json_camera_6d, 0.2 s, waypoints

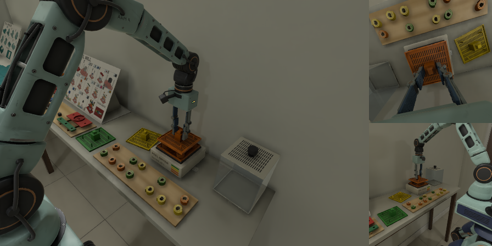R -17 35 789, -7 84 54, -78 -39 49, 39. Base. Camera 1401, 8 -84 -54
{"arm": {"position": [-0.017, 0.035, 0.789], "rotation": [-0.626, 0.386, -0.678, -0.776, -0.391, 0.495], "gripper": 0.039}, "base": [0.000, 0.000, 0.000]}

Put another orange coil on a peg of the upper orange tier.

{"arm": {"position": [-0.016, 0.020, 0.777], "rotation": [-0.620, 0.390, -0.681, -0.782, -0.388, 0.489], "gripper": 0.039}, "base": [0.000, 0.000, 0.000]}
